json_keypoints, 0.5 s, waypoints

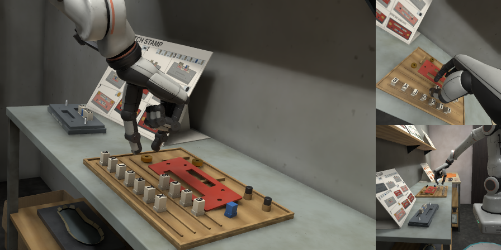R 465 -325 99, 2 0 -100, 100 0 2, 9, tips 29 44 177, 30 90 178, 7 58 91, -14 54 83, -30 53 77. Base. Camera 15 -1037 388, 58 76 -27, 81 -58 12
{"arm": {"points": [463.1, -324.7, 219.1, 450.8, -325.0, 98.8, 479.4, -325.0, 99.3], "thumb": [29.1, 43.8, 177.1], "index": [29.8, 89.8, 178.0], "middle": [7.3, 57.5, 90.8], "ring": [-13.6, 53.5, 83.2], "little": [-30.2, 53.3, 77.5]}, "base": [0.0, 0.0, 0.000]}

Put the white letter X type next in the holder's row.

{"arm": {"points": [430.6, -441.4, 199.4, 417.1, -441.9, 79.3, 445.5, -441.5, 79.5], "thumb": [29.0, 43.8, 177.1], "index": [29.5, 90.4, 178.0], "middle": [7.4, 57.6, 90.8], "ring": [-13.7, 53.6, 83.1], "little": [-29.3, 53.2, 78.2]}, "base": [0.3, 0.7, 0.000]}
